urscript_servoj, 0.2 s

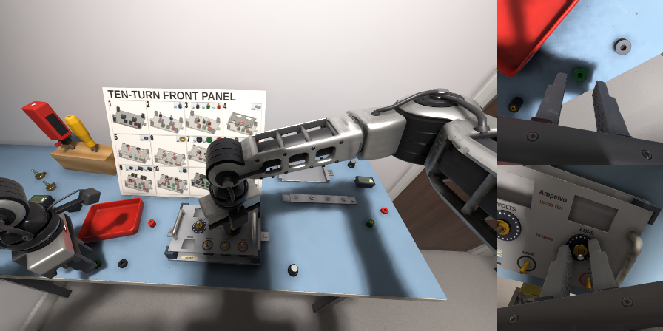R joints 85 9 -101 105 -99 80 -111, 330 36 57, 1 0 -100, 47 -88 0, 20. L joints 91 94 -115 134 -108 73 -5, 260 349 43, 0 0 -100, -74 -68 0, 31. Torso joints 448. Base. Head 0 46. Camera 121 0 473, 70 0 -72, 0 -100 0
servoj([1.4748, 0.1526, -1.7675, 1.8303, -1.7246, 1.3881, -1.9337]) # right
rq_move(208) # right
servoj([1.5849, 1.6409, -2.0138, 2.3390, -1.8788, 1.2709, -0.0804]) # left
rq_move(183) # left
set_torso([0.448])
set_base([0.000, 0.000, 0.0000])
set_head([0.0017, 0.7979])

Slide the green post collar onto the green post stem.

servoj([1.4985, 0.1429, -1.7900, 1.8253, -1.7043, 1.3699, -2.4454]) # right
set_base([0.000, 0.000, -0.0002])
